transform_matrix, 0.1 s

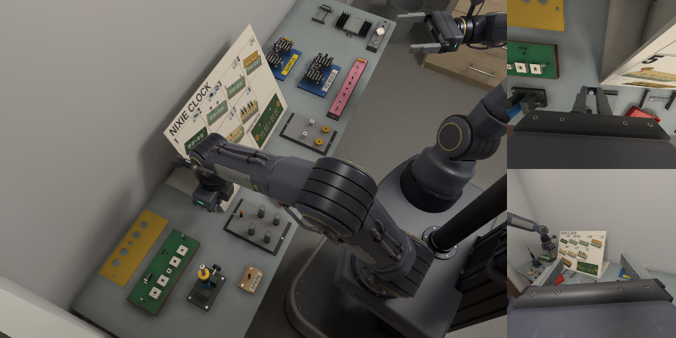R 326 -315 1110, 76 65 -7, 64 -76 -5, 110. L 477 286 887, 0 0 -100, 17 -99 0, 17. Camera 183 595 1759, 27 -44 -86, -80 -60 5
right matrix: 0.084 0.644 0.761 0.326 0.008 -0.764 0.645 -0.315 0.996 -0.048 -0.070 1.110; gripper: 0.110
left matrix: 0.985 0.170 -0.003 0.477 0.170 -0.985 0.000 0.286 -0.003 0.000 -1.000 0.887; gripper: 0.017

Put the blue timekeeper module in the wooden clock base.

right matrix: 0.084 0.642 0.762 0.326 0.009 -0.765 0.644 -0.315 0.996 -0.047 -0.070 1.110
left matrix: 0.985 0.170 -0.002 0.486 0.170 -0.985 0.004 0.345 -0.001 -0.004 -1.000 0.886; gripper: 0.000
